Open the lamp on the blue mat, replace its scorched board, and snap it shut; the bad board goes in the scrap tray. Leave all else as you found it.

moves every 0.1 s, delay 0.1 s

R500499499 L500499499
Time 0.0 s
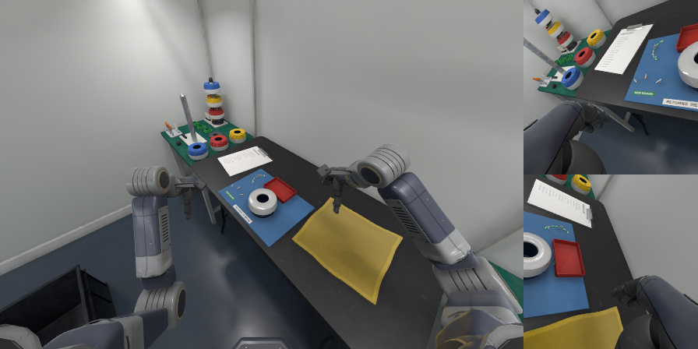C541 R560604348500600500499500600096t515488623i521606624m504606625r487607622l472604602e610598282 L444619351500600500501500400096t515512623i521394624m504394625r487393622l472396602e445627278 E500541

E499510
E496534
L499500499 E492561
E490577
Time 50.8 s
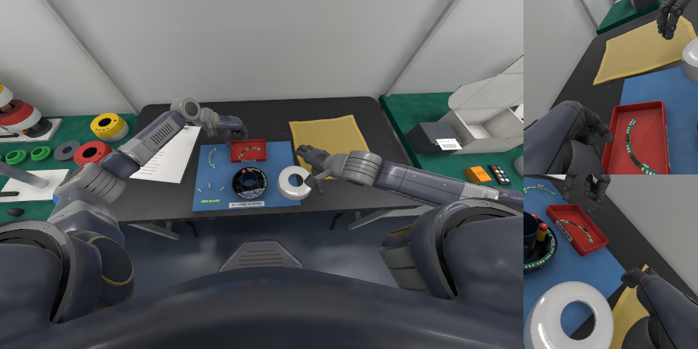C562 R544636325498600499460500592096t515463606i521630607m504630608r487631604l470623586e627574268 L480640362516598492419509442031t515488625i515428626m506456574r490460566l479461560e406593289 E497562

L481499495499484498500t500490500i500504500e487505481
L481499495498484498500t500489500e488504481
L480499496498483498500t500495499i501507498e490504481
L480500496498483498500t502479493i504523491m500500498r500500498l500500498e491504481
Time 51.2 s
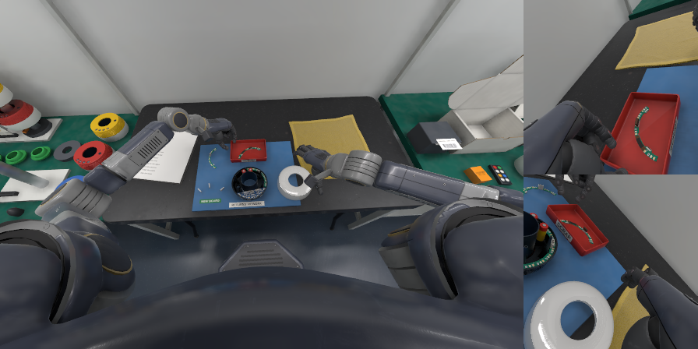C562 R544636325498600499460500592096t515463606i521630607m504630608r487631604l470623586e627574269 L472640360521598495437509423015t515476625i515436626m506456574r490460566l479461560e399595280 E497562

L481500495498483498500t500497499i500503499m500500501r500500501l501500500
L481499495498483498500t501485496i501510496m500500499r500500499l500500499
L481499495499484498500t499507503i497486504m500500501r500500501l500500501
L481499495499484498500
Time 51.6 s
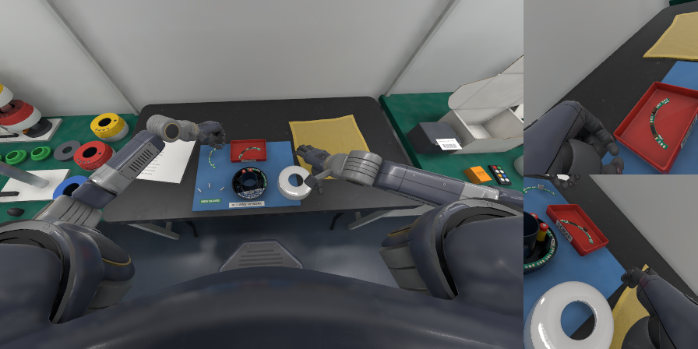C562 R544636325499600499460500592096t515463606i521630607m504630608r487631604l470623586e627574269 L463640359525597498460509409000t516464622i517447622m506456574r490460565l479461559e396598271 E497562

L479503495498484499500t499508503r500500501
L476510494498485499500e499507481
L477513495499490499500
L483513496
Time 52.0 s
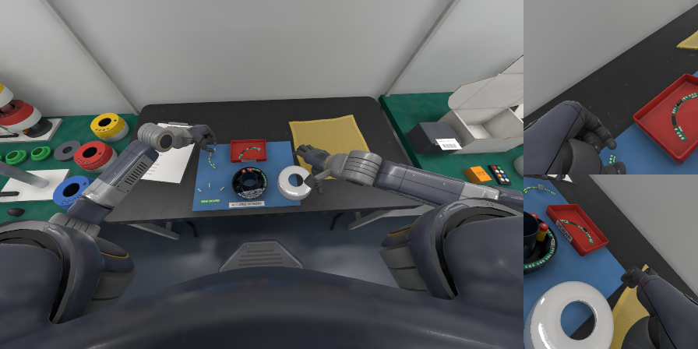C562 R544636325499600499460500592096t515463606i521630607m504630608r487631604l470623586e627574269 L454642357528596502483507402009t515470624i515437625m506456574r490460566l478461560e396602262 E497562

L490509497500499500500
hold
hold
hold
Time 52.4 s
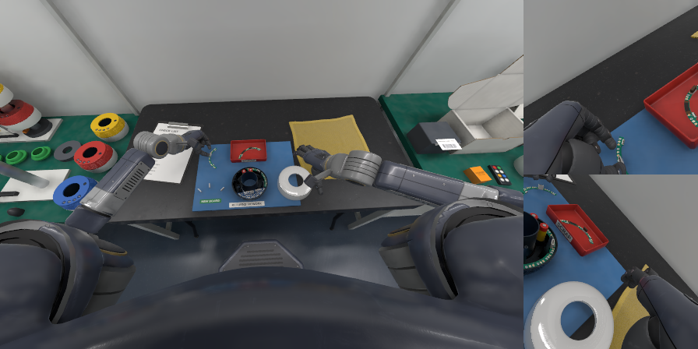C562 R544636325499600499460500592096t515463606i521630607m504630608r487631604l470623586e627574269 L449646356528596503487507401009t515470625i515437625m506456574r490460566l478461560e396603258 E497562

hold
L500504499500499500500
L500509499
L500510499
L499509499
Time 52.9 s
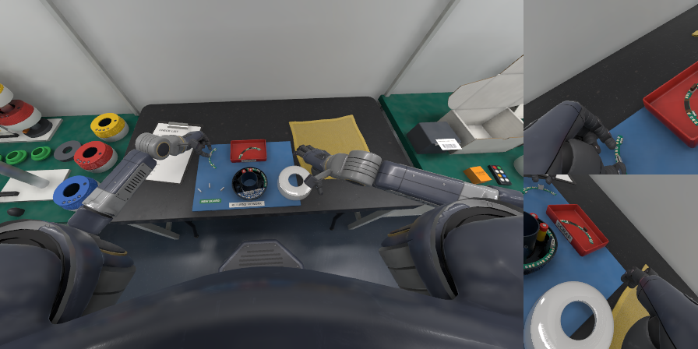C562 R544636325499600499460500592096t515463606i521630607m504630608r487631604l470623586e627574269 L449648356528596503488507401009t515470625i515437625m506456574r490460566l478461560e397604258 E497562

L499507499
L500505499500499500500
hold
hold
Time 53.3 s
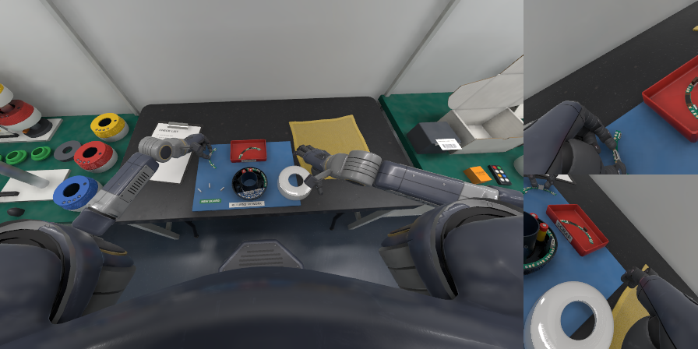C562 R544636325499600499460500592096t515463606i521630607m504630608r487631604l470623586e627574269 L449651356528596504489507401009t515470625i515437625m506456574r490460566l478461560e398606257 E497562

hold
Lt500494500i500503501
hold
Lt500494500i501505500
L500501500t500498499
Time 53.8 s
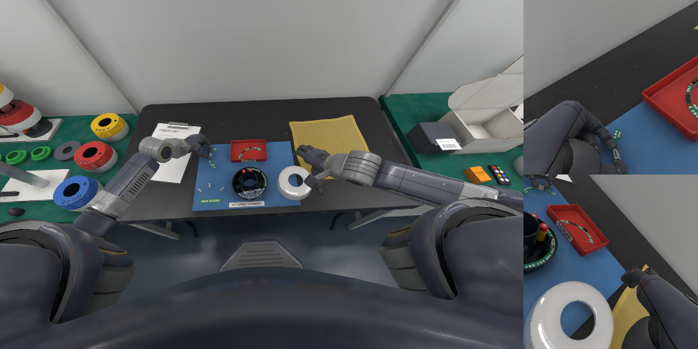C562 R544636325499600499460500592096t515463606i521630607m504630608r487631604l470623586e627574269 L449651356528596503489507401005t515467625i515438626m506456574r490460566l478461560e398606257 E497562

Lt500495498i501506498m500500499r500500499l501500499
Lt500491497i501510497m500500497r500500497l501500497
Li501509497
Lm500500497r500500497
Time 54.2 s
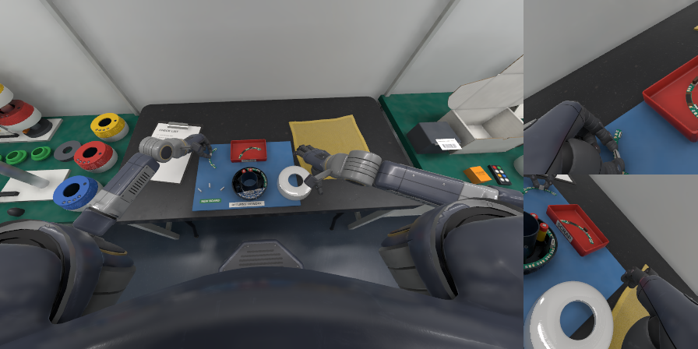C562 R544636325499600499460500592096t515463606i521630607m504630608r487631604l470623586e627574269 L449651356528596503489507401001t516465624i516441625m506456573r490460565l479461558e398606257 E497562

Lm500500497r500500497l501499497
Lm500500497
Lm500500497r500500497
Lm500500497r500499497l500500498
hold
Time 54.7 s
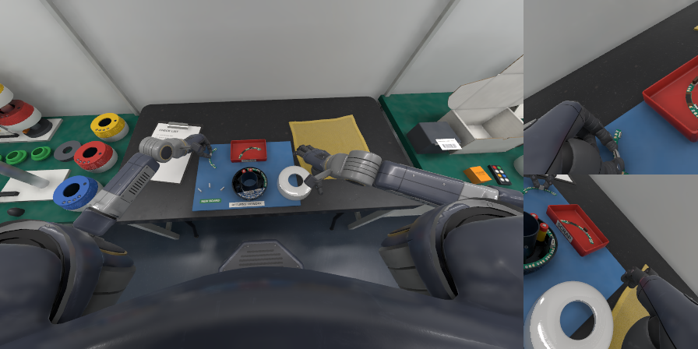C562 R544636325499600499460500592096t515463606i521630607m504630608r487631604l470623586e627574269 L449651356528596504489507401001t515464624i516441625m507456568r490460560l479460554e398606257 E497562

Lm500500497r500499497l500500498
hold
L500498499m500500497r500499498l500499499
L500493499
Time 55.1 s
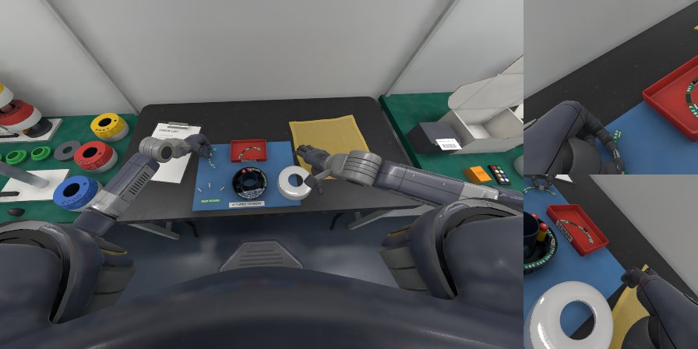C562 R544636325499600499460500592096t515463606i521630607m504630608r487631604l470623586e627574269 L449651356528596503489507401001t515464624i516441625m507456565r490459557l479460552e398606257 E497562

L500485500t501493498i501506498m500499498r499498499l500499499
L500477499t501496499i501504499m500500501r499499501l500499500
L504471495500502500500i501503499m500500503r500500502l500500502e490487506
L510465488500506500500r500501503
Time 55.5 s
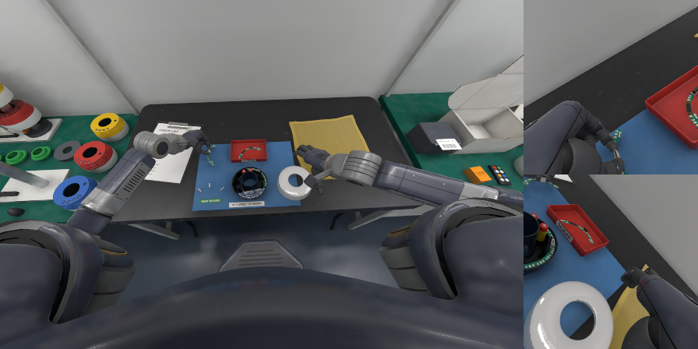C562 R544636325499600499460500592096t515463606i521630607m504630608r487631604l470623586e627574269 L449644356528596504489507401002t515465624i516441625m507455564r490457557l478458551e396604258 E497562

L517470480500510500500i500504499m500500503l501501502
L524485471500514500500
L529497465500517500500
L531500464500518500500
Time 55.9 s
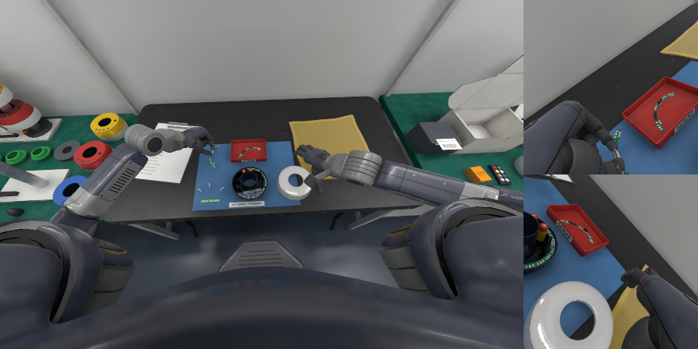C562 R544636325499600499460500592096t515463606i521630607m504630608r487631604l470623586e627574269 L458634346528596499472507404002t515465624i516440626m507456567r490458559l479459554e393599258 E497562

L530502467500516500500e499499496
L529506471500513499500e501501498
L524509479500509499500
L518510488500505500500
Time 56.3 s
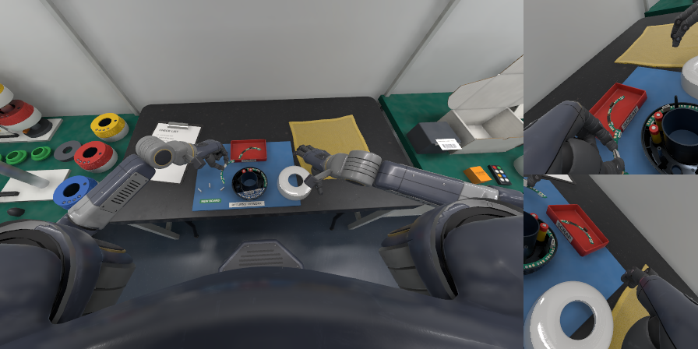C562 R544636325499600499460500592096t515463606i521630607m504630608r487631604l470623586e627574269 L471636332528596493451508413002t515465624i516440626m507456567r490458559l479459554e393600255 E497562

L511508494
hold
hold
hold
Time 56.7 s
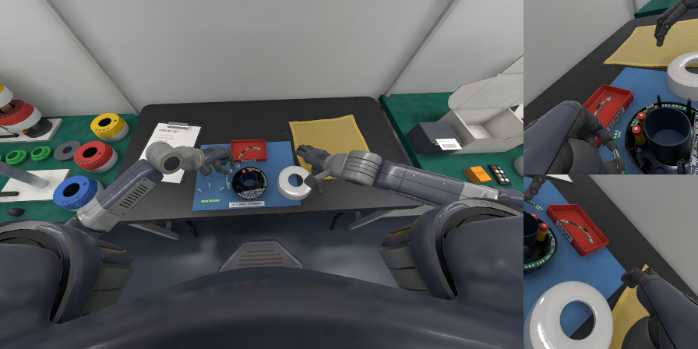C562 R544636325499600499460500592096t515463606i521630607m504630608r487631604l470623586e627574269 L475639330527596492449507415002t515465624i516440626m507456567r490458559l479459554e394602255 E497562

L504501498500499500500
L508504497500498500500
L509505497500498501500
L509505497500498501500
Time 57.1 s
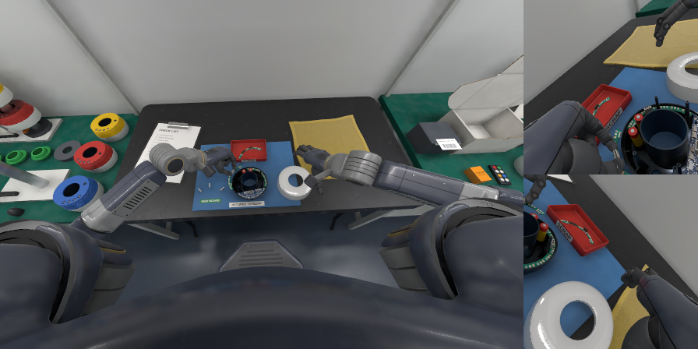C562 R544636325499600499460500592096t515463606i521630607m504630608r487631604l470623586e627574269 L477640330527596492450507414002t515465624i516440626m507456567r490458559l479459554e395604255 E497562

L507505497
L504504498
L502502498
hold
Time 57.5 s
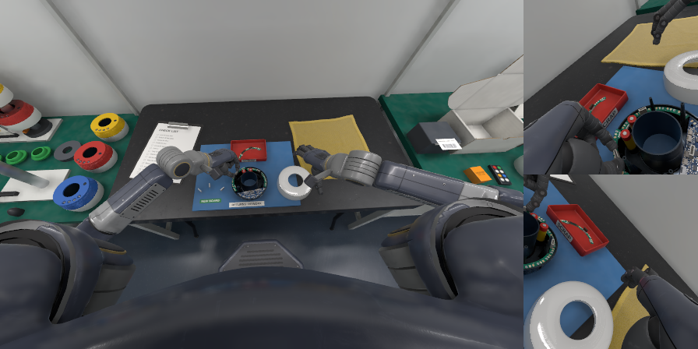C562 R544636325499600499460500592096t515463606i521630607m504630608r487631604l470623586e627574269 L480642329526596493451507413002t515465624i516440626m507456567r490458559l479459554e397606256 E497562

hold
hold
L500500499500500501500
L501501499
L501502499
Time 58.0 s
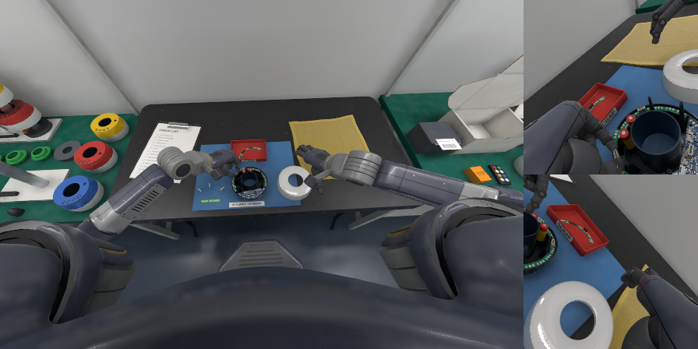C562 R544636325499600499460500592096t515463606i521630607m504630608r487631604l470623586e627574269 L480642329526596493451506413002t515465624i516440626m507456567r490458559l479459554e398606256 E497562

L500503499
L500503499
L500502499
hold
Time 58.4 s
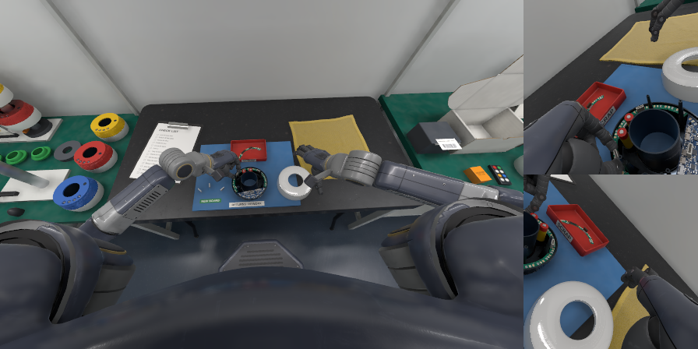C562 R544636325499600499460500592096t515463606i521630607m504630608r487631604l470623586e627574269 L480644329526596492451506413002t515465624i516440626m507456567r490458559l479459554e398607256 E497562

hold
L500501499
L500502499
L500504499
L500507499i501506498r500500501l500500501
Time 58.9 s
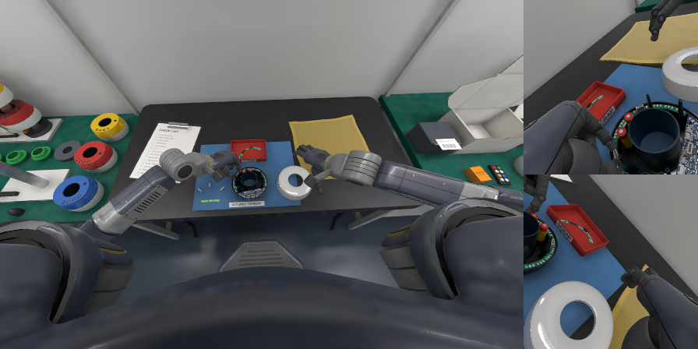C562 R544636325499600499460500592096t515463606i521630607m504630608r487631604l470623586e627574269 L480644329526596493451507413002t516464624i516440626m507456567r490458559l479459554e398607256 E497562

L500510499t500495499i501507498
L499513499i501508498m500500499r500500499l500500499
L500514499t500493498m500500498
L500515499i502509497m500500497r500499497l501499498
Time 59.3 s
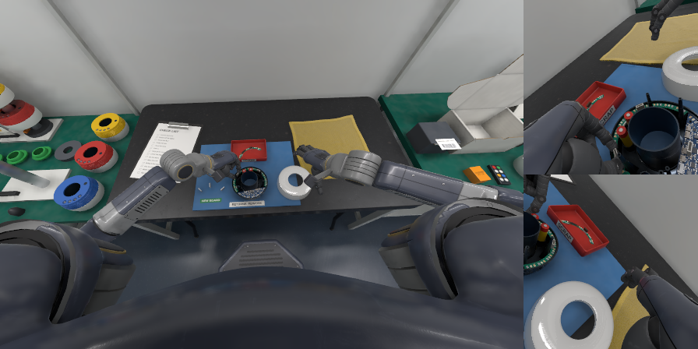C562 R544636325499600500460500592096t515463606i521630607m504630608r487631604l470623586e627574270 L480645330526596493452507413001t516463624i515440626m507456567r490458559l478459554e398607256 E497562

Ll500499498
L500514500m500500498r500499498
L500509500i501510497
L500505499
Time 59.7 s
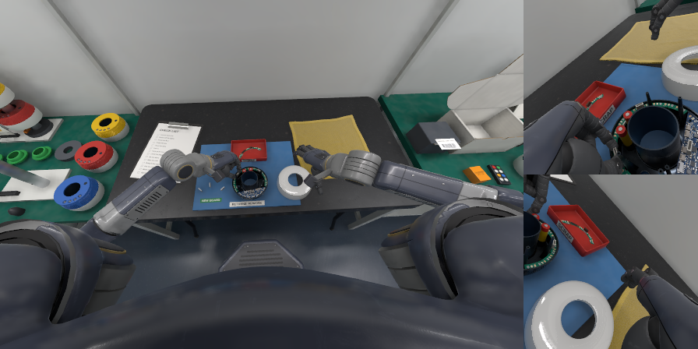C562 R544636325499600500460500592096t515463606i521630607m504630608r487631604l470623586e627574270 L480645330526596493451507413000t517462623i516439626m507456564r490457557l478458552e398607256 E497562

L500501499
R500499500 L500498499
L500497499
L500497499i501507498
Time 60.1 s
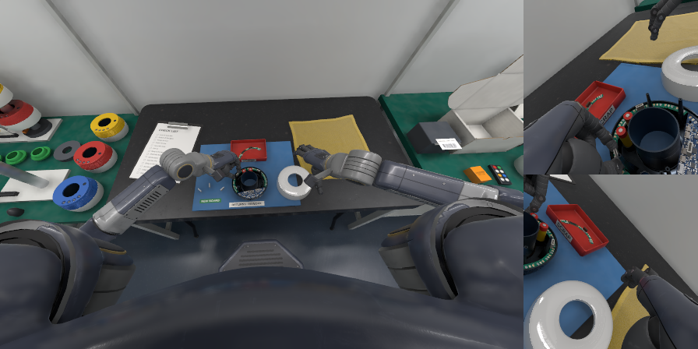C562 R544636325499600499460500592096t515463606i521630607m504630608r487631604l470623586e627574269 L480644329525596492451506413001t516464624i516440625m507456563r490457557l478458552e398607255 E497562

Lt500495499i500504499m500500501
Li500503499m500500502r500501502l501501501
Lm499500503l501501502
L499499499t501496499r500501503
R499500499 Lt501494498i501507498m500500503l501500502
